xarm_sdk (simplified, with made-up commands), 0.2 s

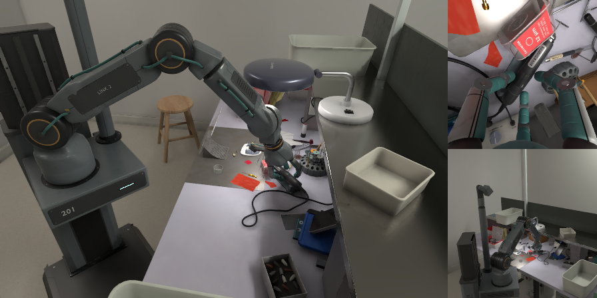R 427 577 41, 9 42 -90, 16 89 43, 41, tips 0 -23 149, 24 19 148, -26 19 149. Camera 903 -74 664, -65 52 -56, 62 78 0
arm.set_servo_cartesian([427.5, 577.3, 40.6, 154.2, 0.8, 169.2])
arm.set_gripper_position(246)
arm.move_thumb(0.0, -23.3, 149.3)
arm.move_index(24.4, 18.5, 148.4)
arm.move_middle(-25.6, 18.9, 149.1)

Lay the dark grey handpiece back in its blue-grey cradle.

arm.set_servo_cartesian([427.3, 577.1, 40.6, 154.3, 0.8, 169.2])
arm.set_gripper_position(334)
arm.move_thumb(0.0, -33.1, 146.8)
arm.move_index(31.7, 21.0, 147.4)
arm.move_middle(-33.5, 21.5, 148.0)
